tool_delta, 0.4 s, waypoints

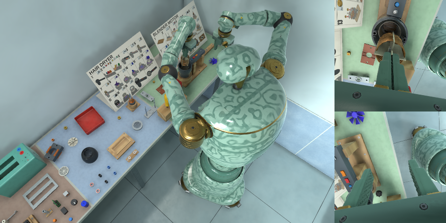R 270 983 974, 1 100 0, 73 0 -68, 58. L 66 988 954, -1 100 -1, 75 0 -66, 1. Base. Camera 2029, -3 86 50, 100 4 0

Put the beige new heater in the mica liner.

R500500500 L508499508501500500499
